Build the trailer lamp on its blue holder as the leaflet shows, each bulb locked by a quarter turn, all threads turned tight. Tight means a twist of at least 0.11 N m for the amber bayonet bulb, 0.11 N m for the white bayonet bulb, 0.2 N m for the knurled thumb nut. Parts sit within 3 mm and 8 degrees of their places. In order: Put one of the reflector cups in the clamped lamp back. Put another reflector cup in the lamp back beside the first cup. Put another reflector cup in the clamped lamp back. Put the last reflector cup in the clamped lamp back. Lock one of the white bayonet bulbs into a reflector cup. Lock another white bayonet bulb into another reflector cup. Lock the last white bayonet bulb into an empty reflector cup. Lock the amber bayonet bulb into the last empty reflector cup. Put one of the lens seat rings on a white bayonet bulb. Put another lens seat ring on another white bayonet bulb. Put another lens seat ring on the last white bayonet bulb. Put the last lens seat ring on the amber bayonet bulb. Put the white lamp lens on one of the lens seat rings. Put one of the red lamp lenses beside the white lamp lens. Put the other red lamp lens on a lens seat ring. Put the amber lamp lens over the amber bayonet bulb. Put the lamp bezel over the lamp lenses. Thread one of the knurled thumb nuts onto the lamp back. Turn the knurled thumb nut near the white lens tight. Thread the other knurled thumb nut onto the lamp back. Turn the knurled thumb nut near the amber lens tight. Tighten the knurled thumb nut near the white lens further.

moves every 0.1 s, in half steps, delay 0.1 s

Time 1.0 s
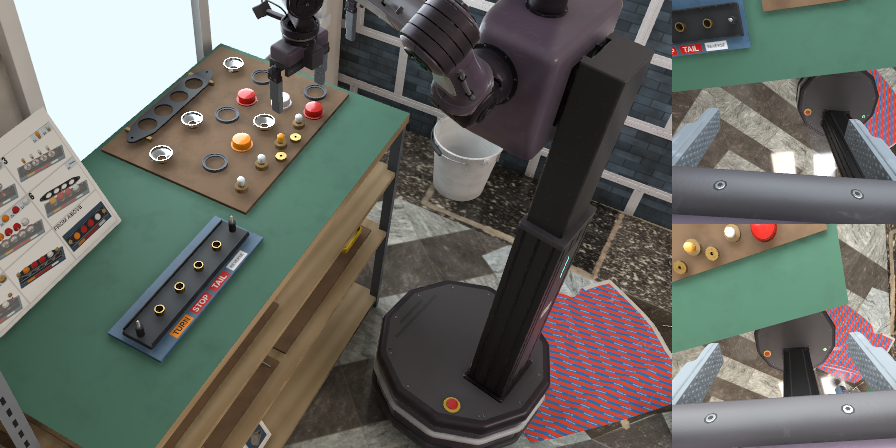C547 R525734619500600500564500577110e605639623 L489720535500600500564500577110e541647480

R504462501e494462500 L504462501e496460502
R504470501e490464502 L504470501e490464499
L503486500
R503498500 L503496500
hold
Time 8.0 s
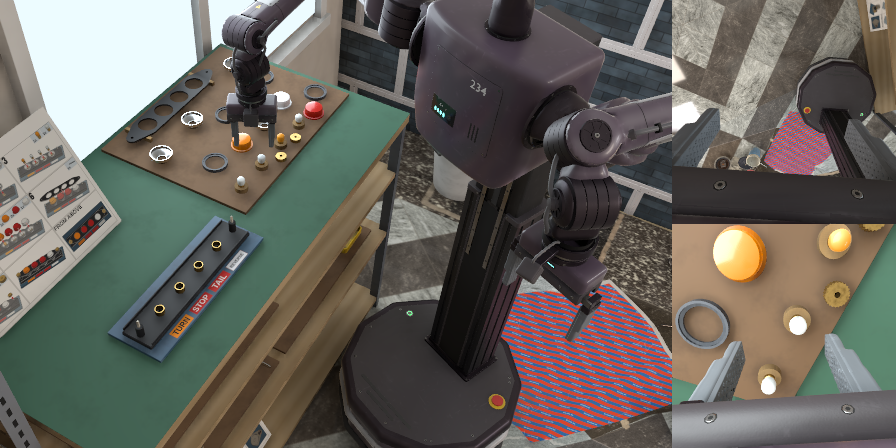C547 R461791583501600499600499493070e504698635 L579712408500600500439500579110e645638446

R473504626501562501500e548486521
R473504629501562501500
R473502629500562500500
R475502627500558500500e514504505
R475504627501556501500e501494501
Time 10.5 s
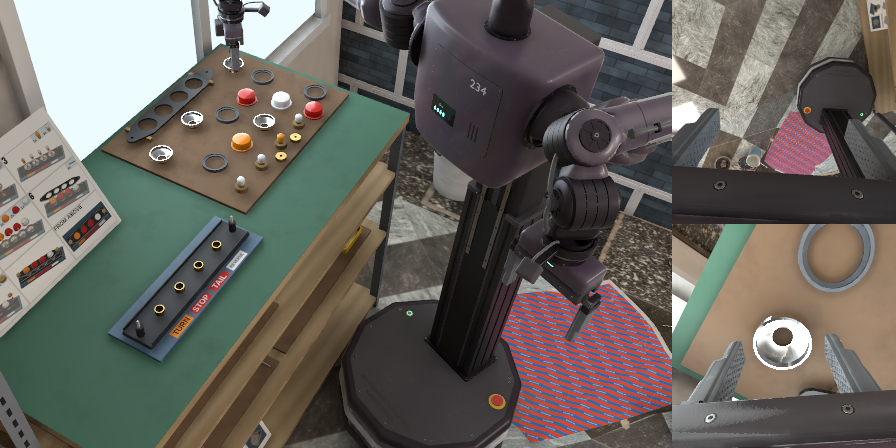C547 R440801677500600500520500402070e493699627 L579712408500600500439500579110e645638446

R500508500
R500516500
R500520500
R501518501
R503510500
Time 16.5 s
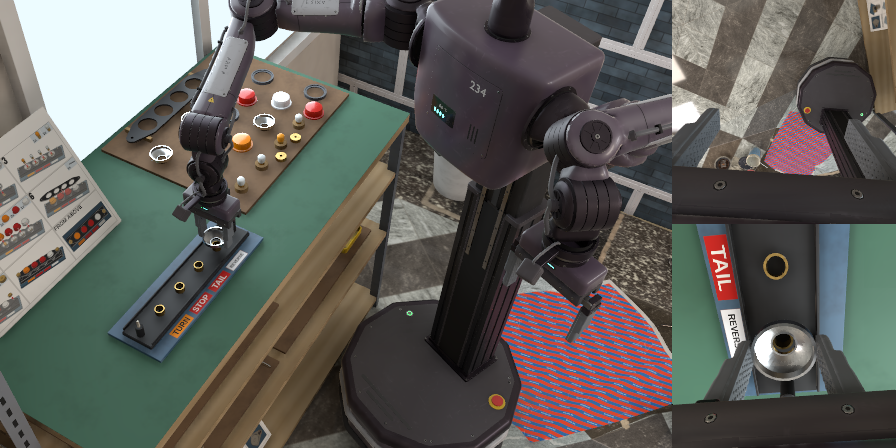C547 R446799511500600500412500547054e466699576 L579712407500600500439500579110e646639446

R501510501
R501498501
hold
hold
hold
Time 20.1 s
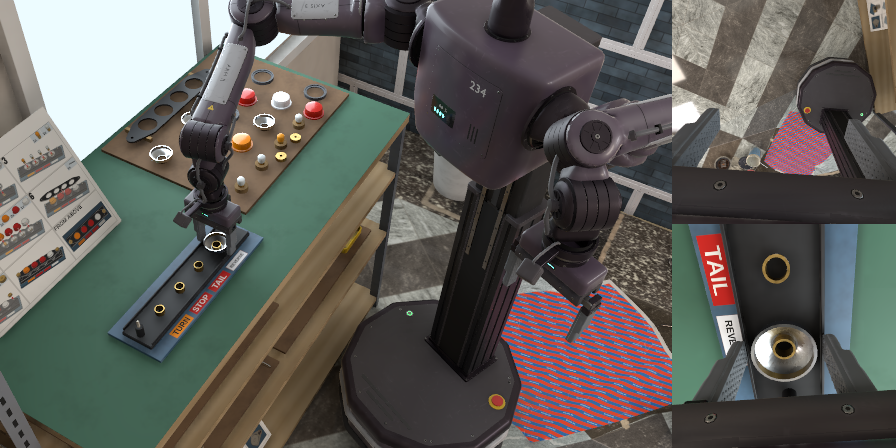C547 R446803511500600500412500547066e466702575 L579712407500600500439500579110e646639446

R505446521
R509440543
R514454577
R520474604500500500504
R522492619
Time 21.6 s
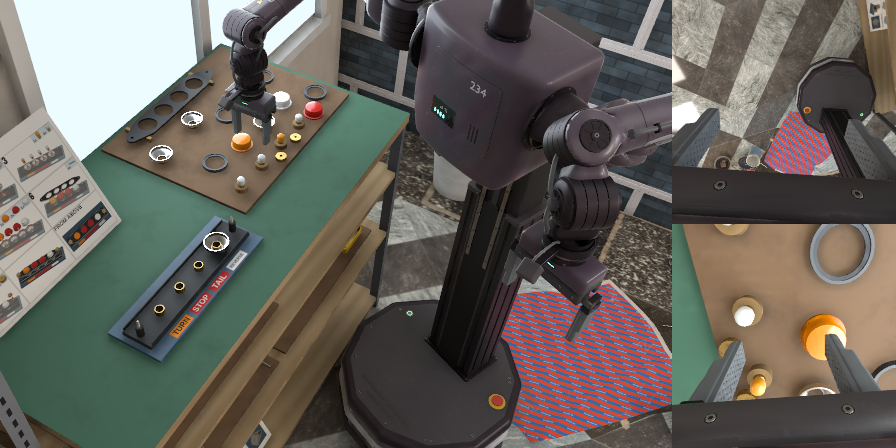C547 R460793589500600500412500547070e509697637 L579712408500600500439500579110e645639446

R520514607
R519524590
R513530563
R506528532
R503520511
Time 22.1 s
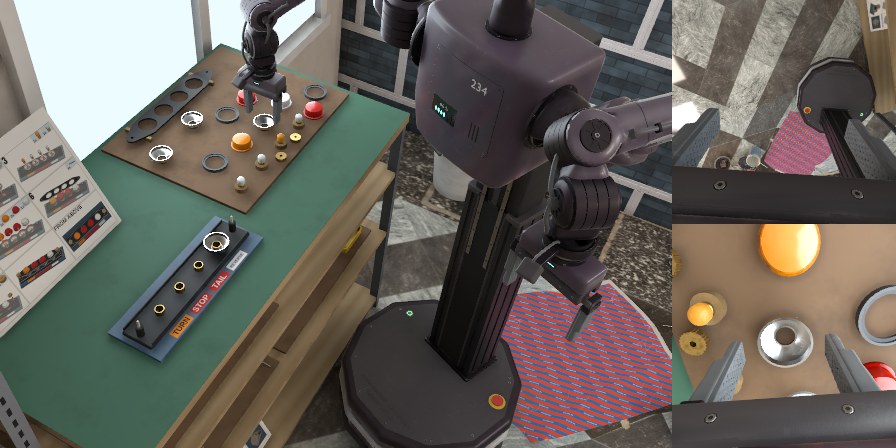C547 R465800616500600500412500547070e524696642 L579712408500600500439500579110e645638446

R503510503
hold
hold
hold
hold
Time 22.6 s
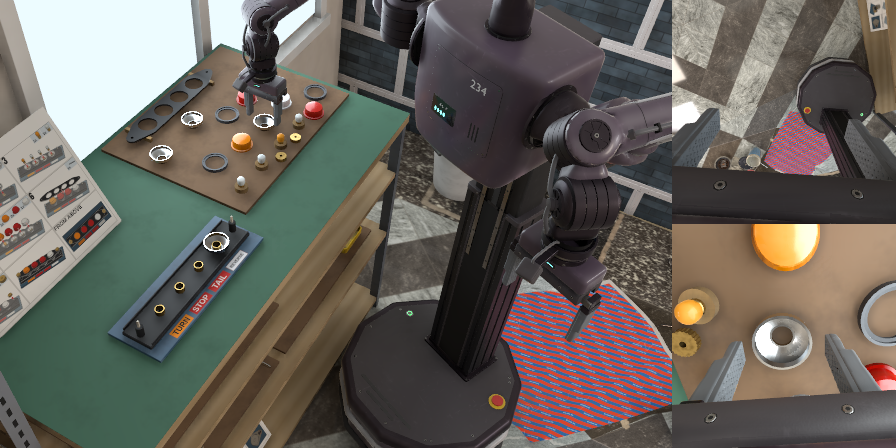C547 R465802617500600500412500547070e524696642 L579712408500600500439500579110e645638446

R503498497
R501498496
hold
hold
R503506500e499510499
R504512501
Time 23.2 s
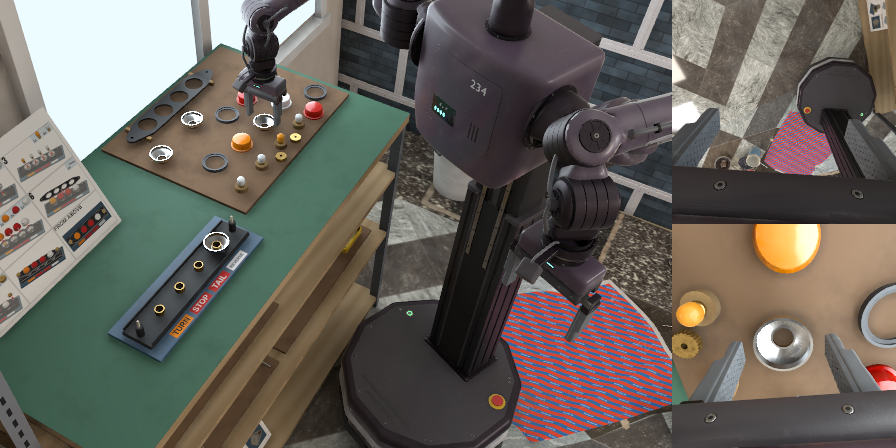C547 R465802617500600500412500547070e523696642 L579712408500600500439500579110e645638446

R506516503
R504516501
hold
hold
hold
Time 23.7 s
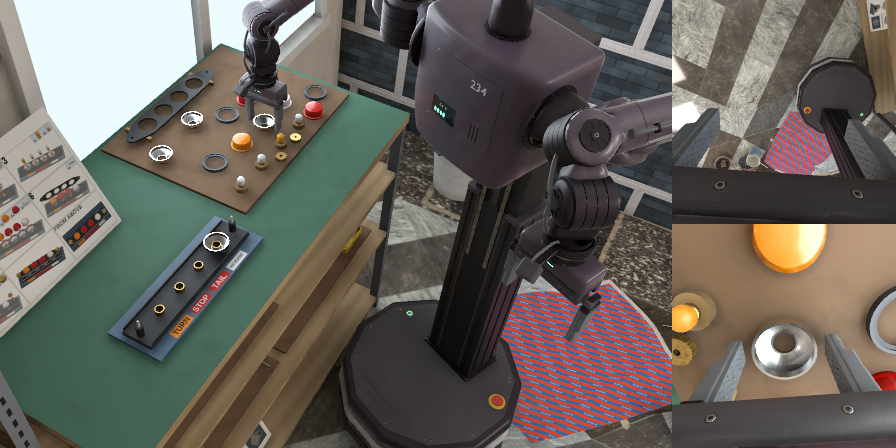C547 R465806617500600500412500548070e522697642 L579712408500600500439500579110e645638446

R503500500500500500478
hold
hold
hold
hold
hold
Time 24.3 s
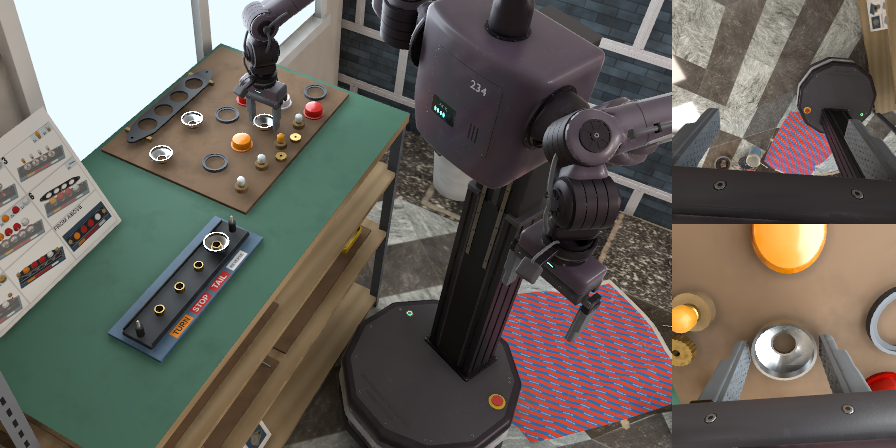C547 R465806617500600500412500548054e522697642 L579712408500600500439500579110e645638446

hold
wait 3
R503484500
R501466499
R499444486
R497432465
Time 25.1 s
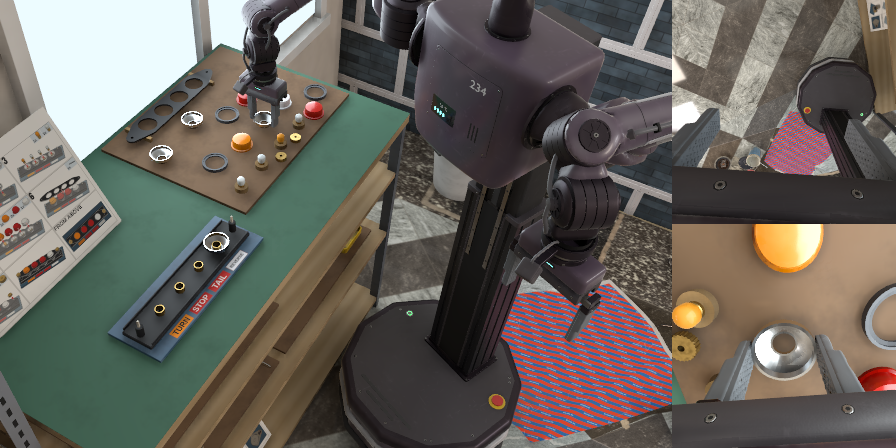C547 R465803617500600500412500547053e524696642 L579712408500600500439500579110e645638446

R486446426
R477468391
R472484373
R471490367
R473492368
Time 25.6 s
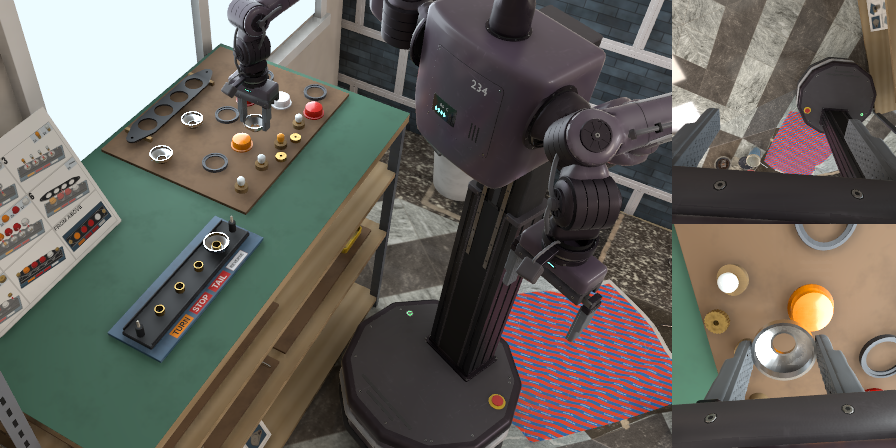C547 R460791594500600500412500548053e512696638 L579712408500600500439500579110e645638446

R473492368
R474490367
R474490367
R473492368e414496401
R473492368e422490390
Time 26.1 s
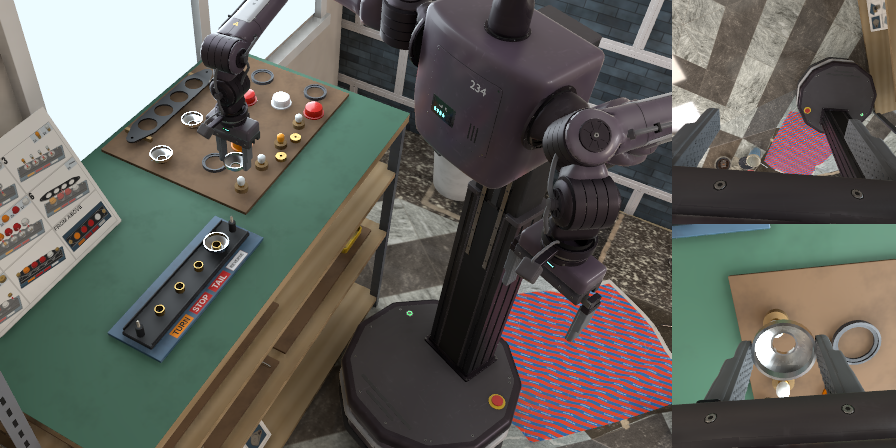C547 R452789557500600500412500548053e484697618 L579712408500600500439500579110e645639446

R471490367e437498382
R473490368e444498377
R474492370e459482369 Le497500497
R473492371e473476363
R475502381
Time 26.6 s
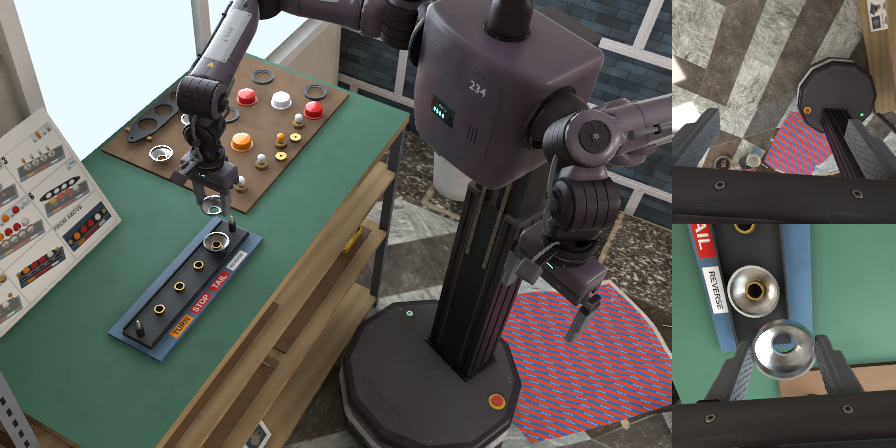C547 R444787520501600500412500548053e467694585 L579712407500600500439500579110e645639446

R479516398
R487536437
R494548473
R500546497
R502534504
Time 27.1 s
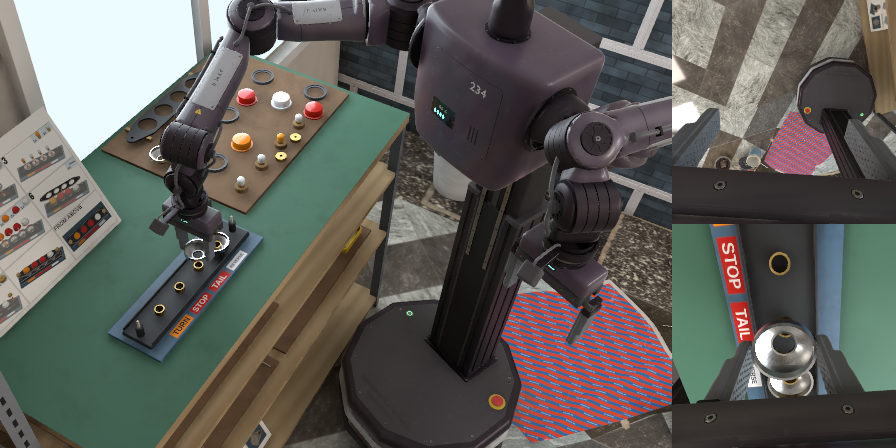C547 R439793497500600501412500548053e466697559 L579712407500600500439500579110e646639446

R500516506
R502504504
hold
hold
hold
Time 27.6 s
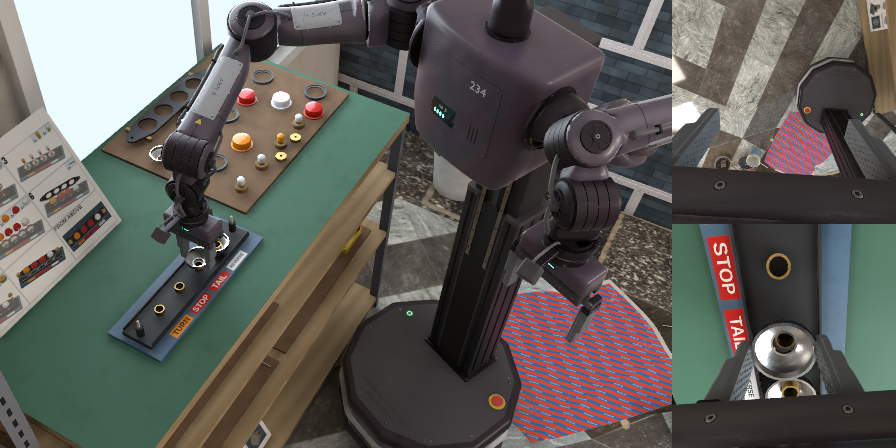C547 R439799497500600500412500548053e466700559 L579712407500600500439500579110e646639446

hold
R502498504
R500498506
hold
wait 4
R503502503
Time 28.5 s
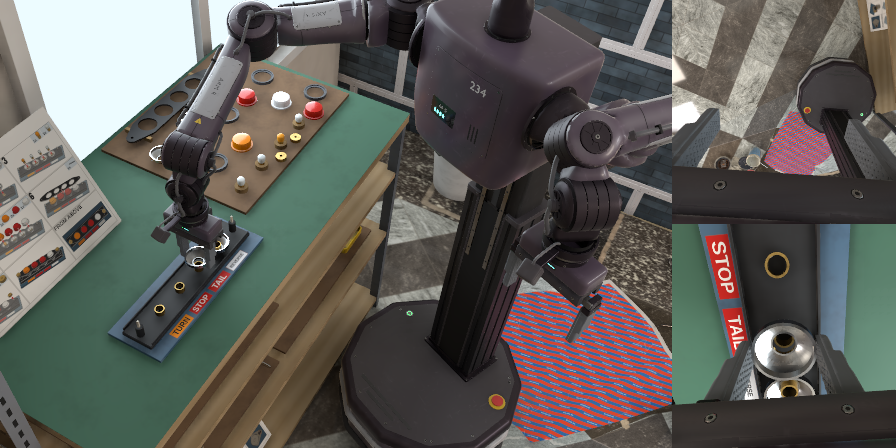C547 R438799497500600500412500548053e466700559 L579712407500600500439500579110e646639446

R502506504
R500510503
R501510501
R501498501
hold
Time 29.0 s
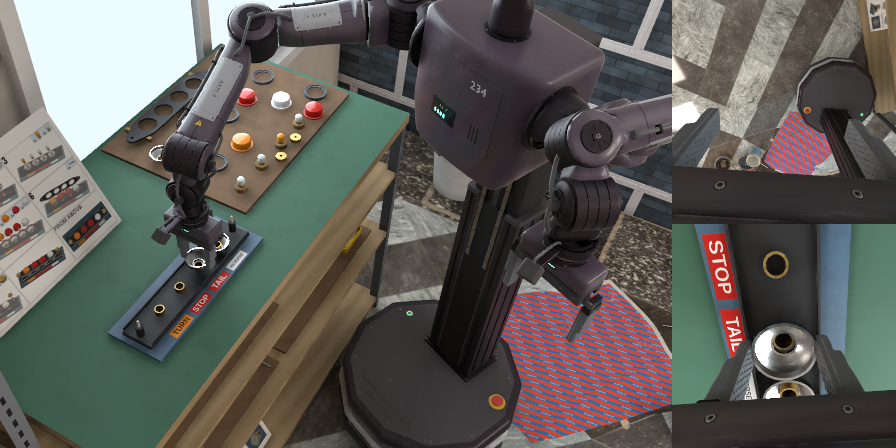C547 R438800497500600500412500548053e466700559 L580712407500600500439500579110e646639446

hold
hold
hold
hold
hold
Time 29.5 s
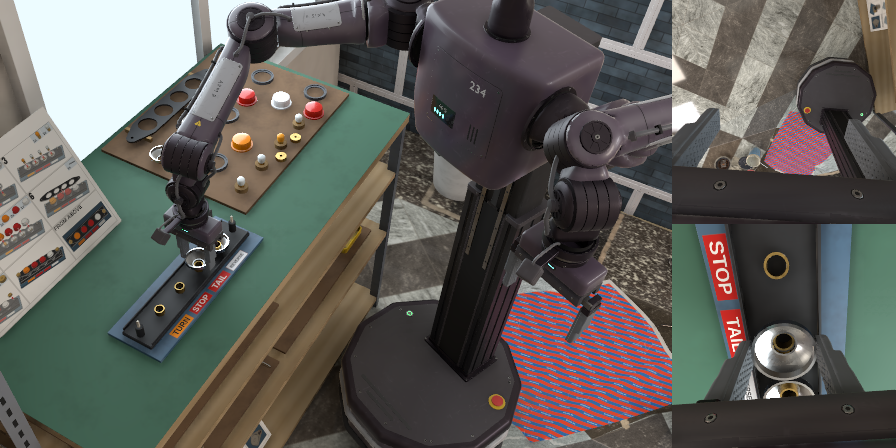C547 R438800497500600500412500547053e466700559 L579712407500600500439500579110e646639446

R501498501
R501496501
hold
hold
R501500501
R501504501
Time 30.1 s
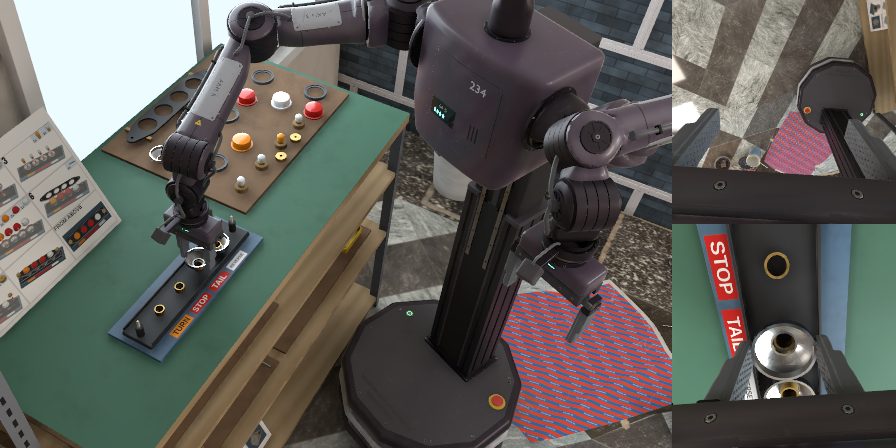C547 R438800497500600500412500548053e466700559 L579712407500600500439500579110e646639446

R503510503
R502512504
R500510503
R501508501
R501508501
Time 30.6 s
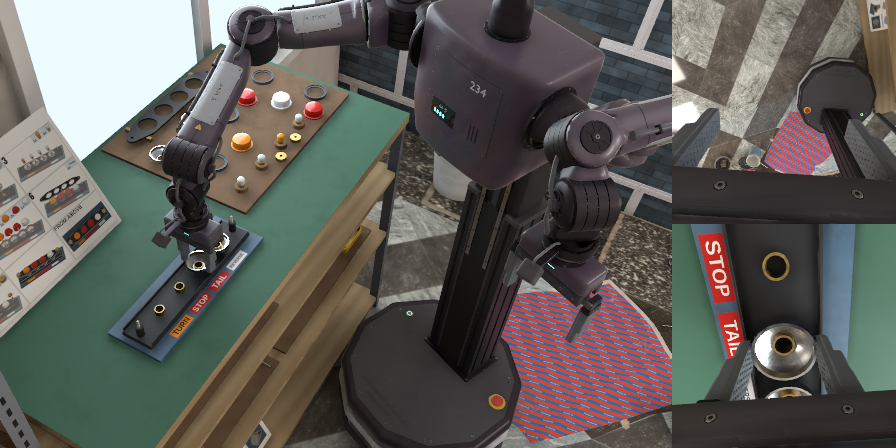C547 R438803497500600500412500548053e466702558 L579712407500600500439500579110e646639446

hold
hold
hold
R503500503500500500513
hold
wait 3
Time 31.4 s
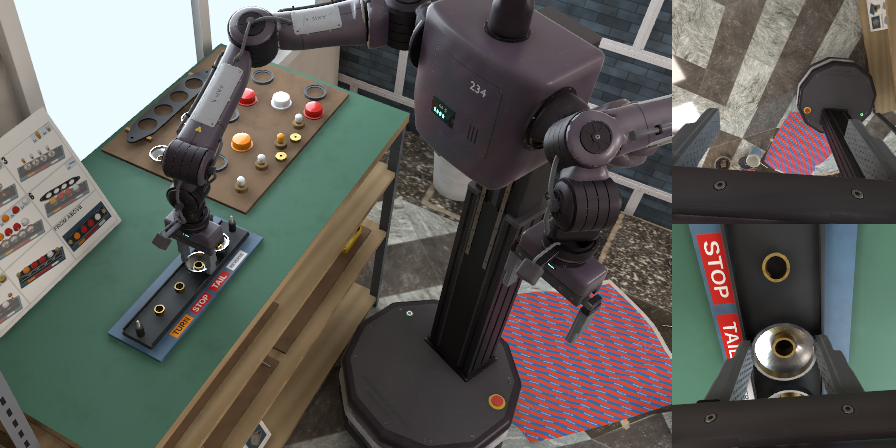C547 R438803497500600500412500548053e467702558 L579712407500600500439500579110e646639446

hold
hold
R500488503
R500476503
R498466523
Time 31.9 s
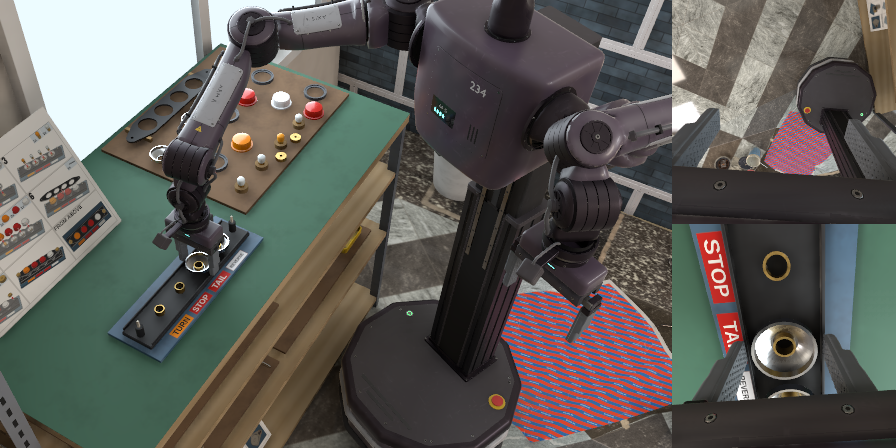C547 R439803497500600500412500548066e466702558 L579712407500600500439500579110e646639446

R493460553500502500504
R486468587500508500500
R482486616500514500500
R482498631499518499500e508492602
R480500633499522499500e517494598
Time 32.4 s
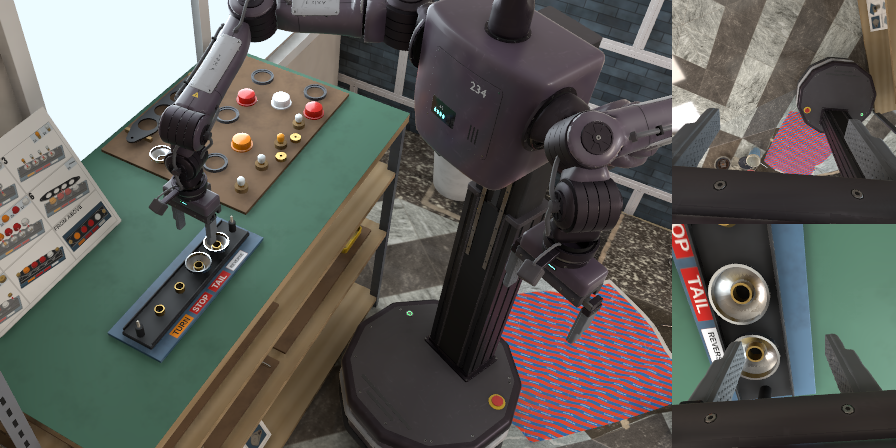C547 R436795515500600500415500553070e466698576 L580712407500600500439500579110e646639446

R480500630500524500500e523496591
R483502630500526500500e530498586
R483502630500528500500e536500580
R482502631501528501500e534500570
R480500633501528501500
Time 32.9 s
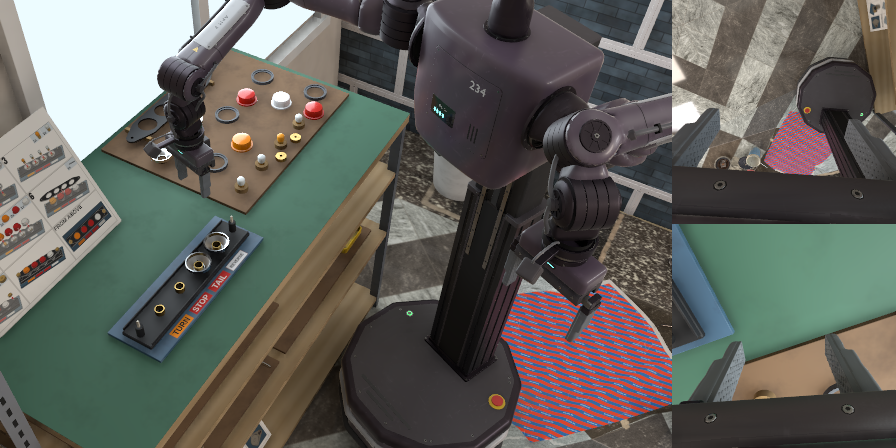C547 R430796551500600499430501571070e474696603 L579712407500600500439500579110e646639446

R480500630500528500500
R483502630501526499500
R482500628501526499500
R482500628500524500500
R482502628501522501500
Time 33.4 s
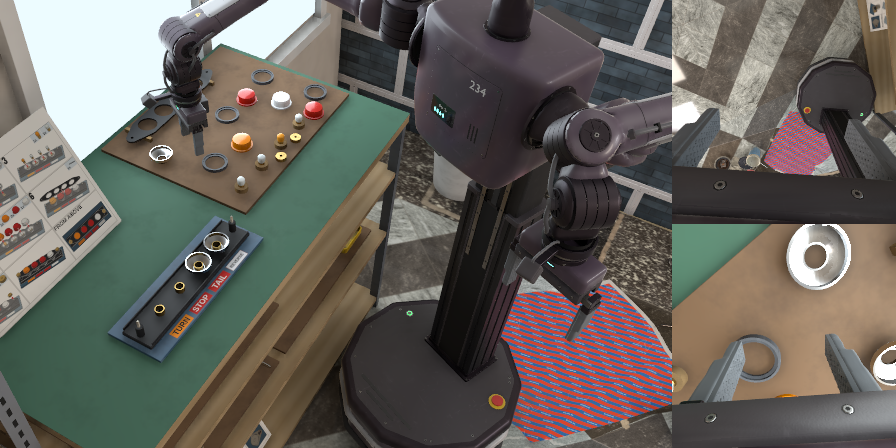C547 R424796588501600500451501587070e484697618 L579712408500600500439500579110e645639446

R485506616501516501500
R488510597500510500500
R494516564
R499522526501502501500
R500516503
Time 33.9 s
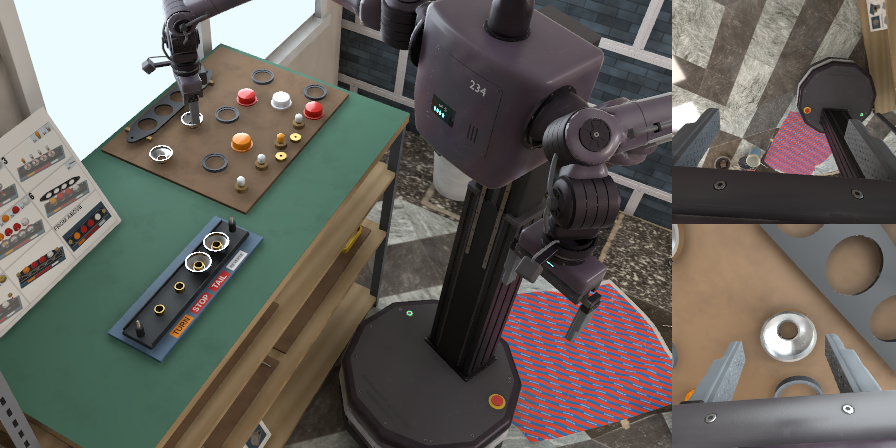C547 R420799616501600499463501593070e486698621 L579712408500600500439500579110e645639446

R501506499
hold
hold
hold
hold
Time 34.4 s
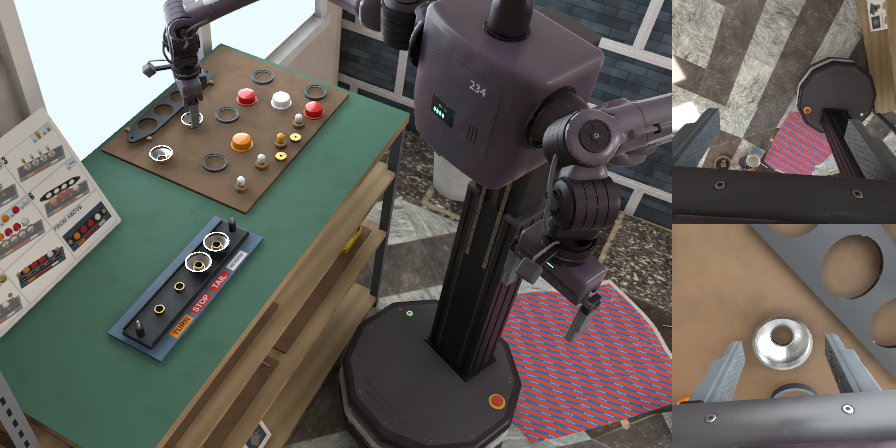C547 R419802617500600500463500593070e486699620 L579712408500600500439500579110e645639446

hold
R504496496
hold
hold
R503506500
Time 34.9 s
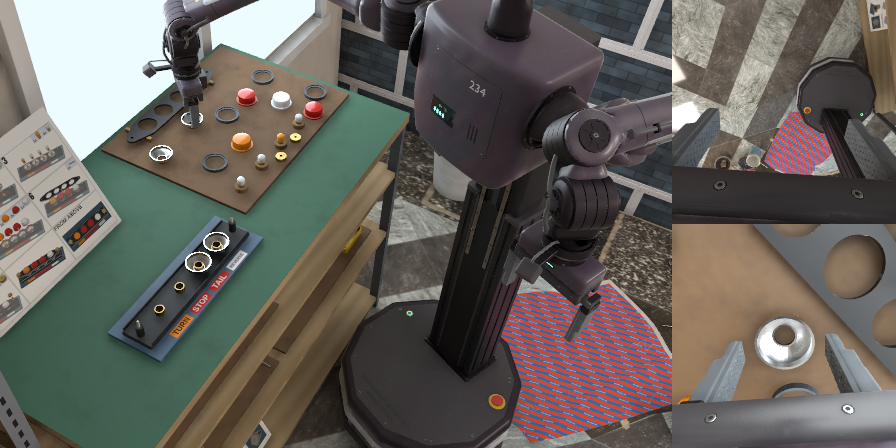C547 R419802616500600500463500593070e486699620 L579712408500600500439500579110e645639446

R503514500
R503516500
R503514500
R503508500
hold
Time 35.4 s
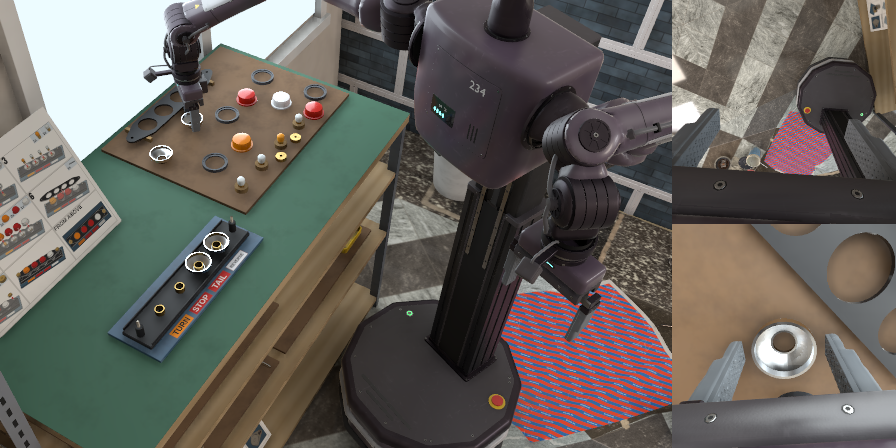C547 R419806616500600500463500593070e485700619 L579712408500600500439500579110e645639446

hold
R503498500500500500478
R503498500
hold
hold
hold
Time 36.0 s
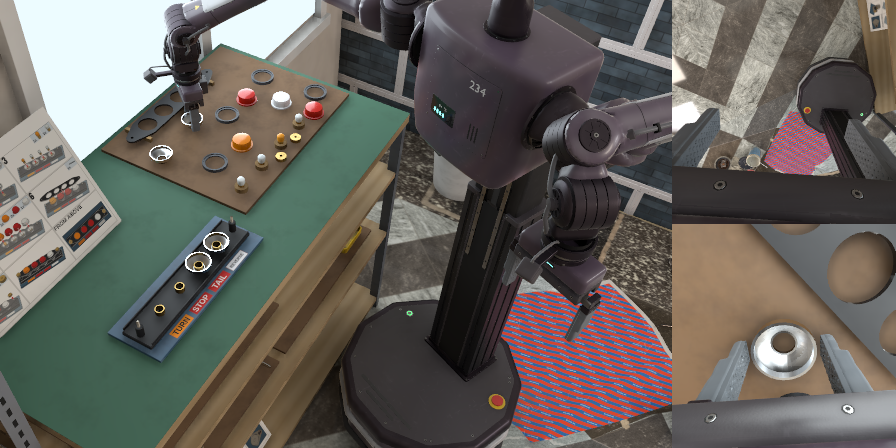C547 R419806617501600500463500593055e484700619 L579712408500600500439500579110e645639446

hold
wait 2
R503484500
R504470493
R505456467
R508452437500498500500
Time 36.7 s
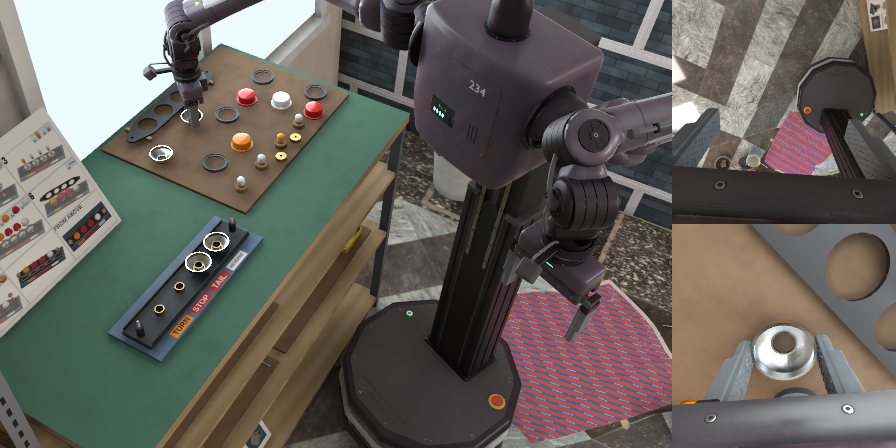C547 R419804617500600500463500593054e486699620 L579712408500600500439500579110e645639446

R510464407500492500500
R512478385500486500500e482490484
R511488370500482500500
R511492368500480500500
R515496369500478500500
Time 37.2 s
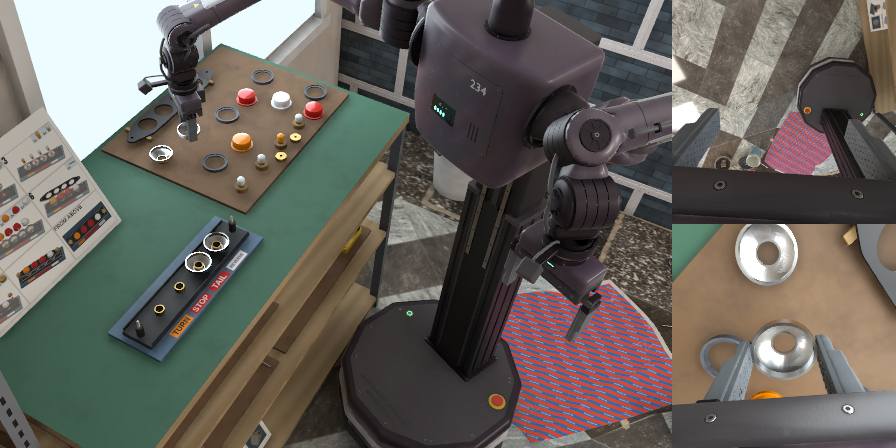C547 R421795589500600500454500589054e483697618 L579712408500600500439500579110e645638446

R515494369499478499500
R515494369499476499500e457494432
R513494369499474501500
R511492368499474501500
R514494368500474500500
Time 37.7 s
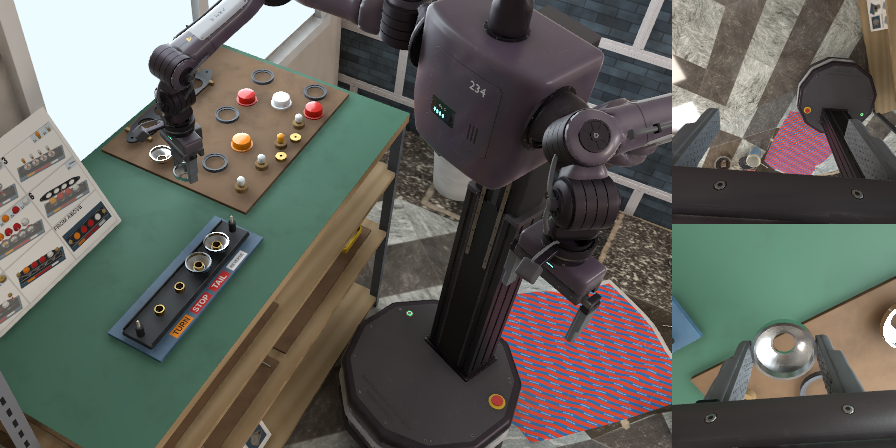C547 R425794556500600500437500578054e473696601 L579712408500600500439500579110e645639446

R513494369500476500500
R513494369500476500500e475502389
R513494372499476501500e484496386
R513494372499478501500 Le496496496
R514498373500480500500
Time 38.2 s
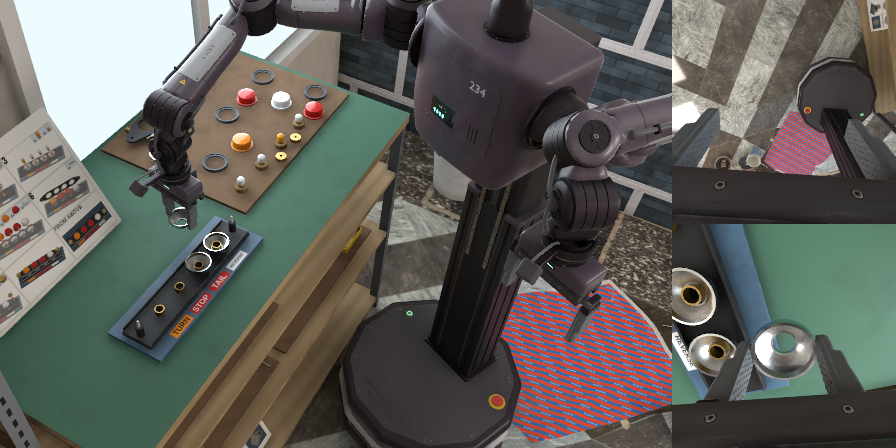C547 R428793516500600500419500559054e466696573 L579712407500600500439500579110e646638446

R513500380500484500500
R510506393499490501500
R508522419499494501500
R506526454
R502524486
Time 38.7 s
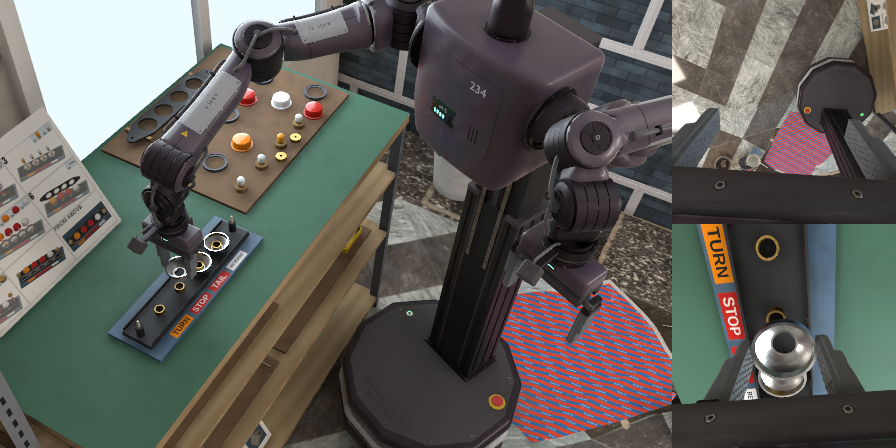C547 R431795484500600500412500548054e471701542 L579712407500600500439500579110e646639446

R500514503
hold
hold
hold
hold
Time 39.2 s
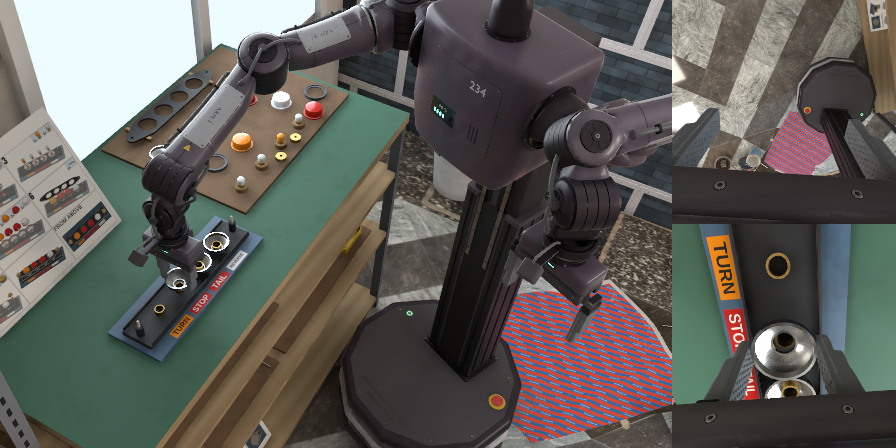C547 R431799482500600500412500548054e472703539 L579712407500600500439500579110e646639446

hold
R503500505
R502500507
hold
hold
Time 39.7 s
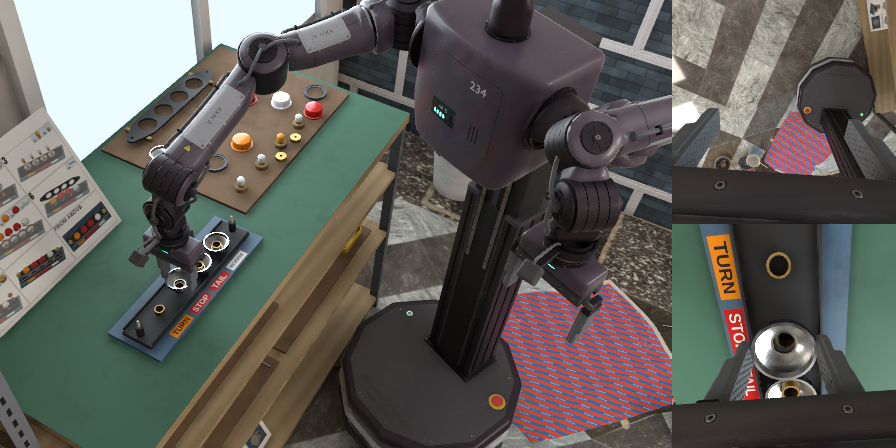C547 R431799482500600500412500548054e472704539 L579712407500600500439500579110e646639446

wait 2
R502500504
R502502504
R503506505
R502508504
R502510504
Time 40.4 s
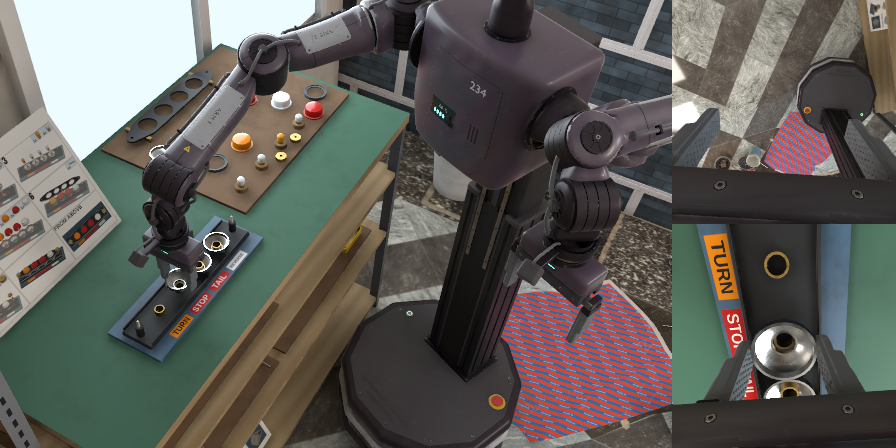C547 R431800482500600500412500548054e472704539 L579712407500600500439500579110e646639446

R501512501
R500498503
hold
hold
R503498503
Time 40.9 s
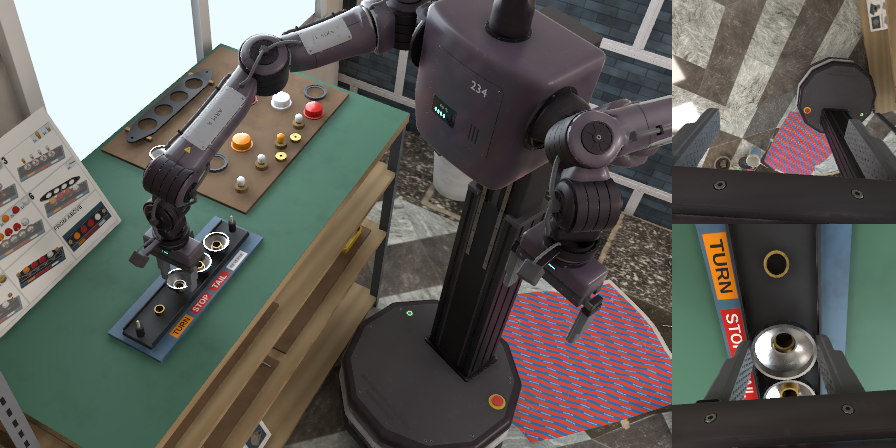C547 R431800483500600500412500548054e473704538 L580712407500600500439500579110e645639446

hold
hold
hold
R502496504
R502494504501500499500
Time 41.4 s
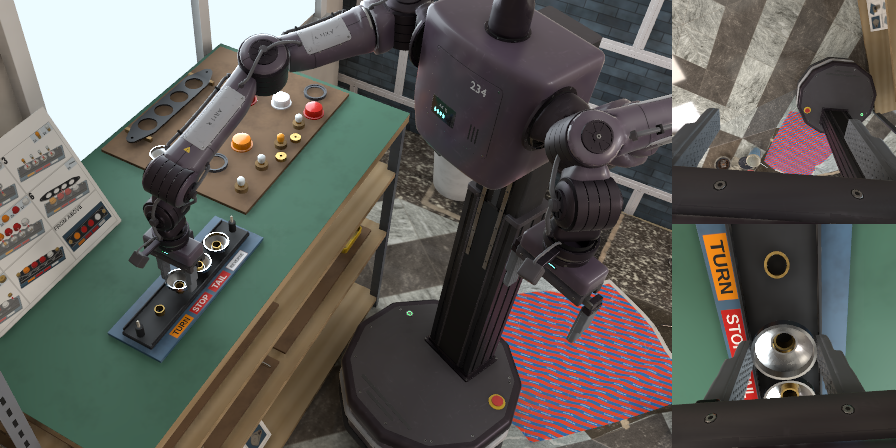C547 R431800483500600500412500548054e472704539 L580712407500600500439500579110e646639446

R503496505508500497500
R504498504514500494500
R506500500e544520430
R504502498e521510471
R505510507e509510490
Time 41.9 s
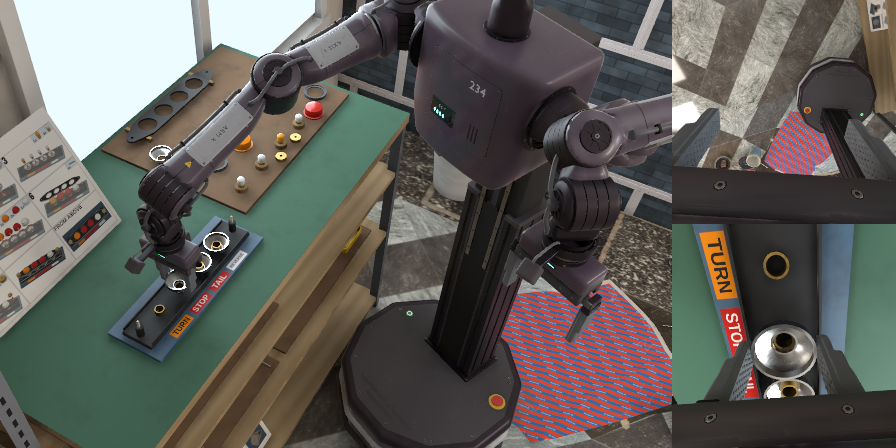C547 R431800482504600506412500548054e479707527 L579712407500600500439500579110e646638446

R503510508e509512490
R503516508e511514488
R503498508e503504494
hold
hold
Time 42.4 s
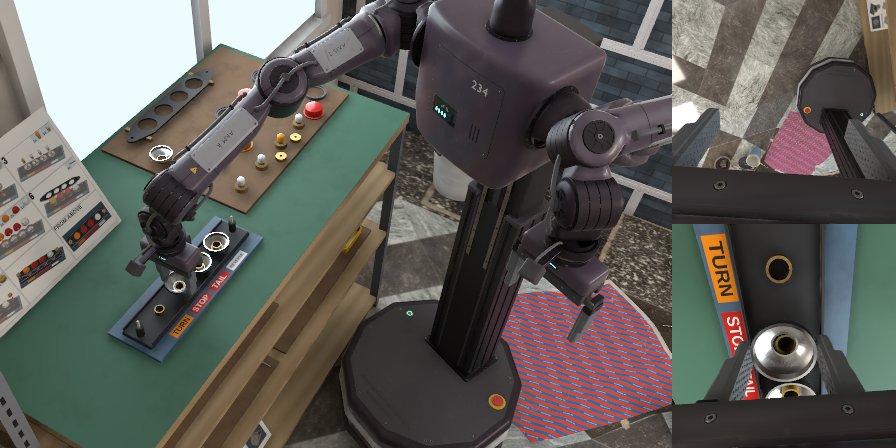C547 R431801482503600506412500548054e480707526 L580712407500600500439500579110e646638446

hold
hold
hold
R505500507
R505506507
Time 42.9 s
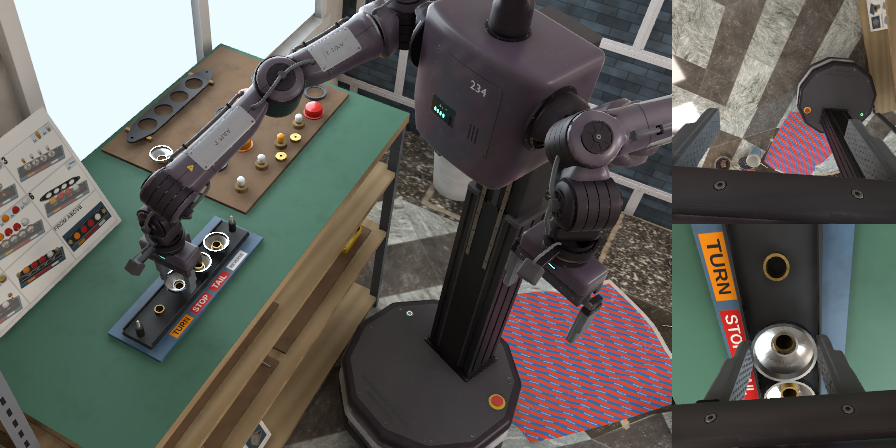C547 R431800482503600506412500548054e480707526 L580712407500600500439500579110e646638446

R505508507
R505508507
R506508508
R506506508
hold
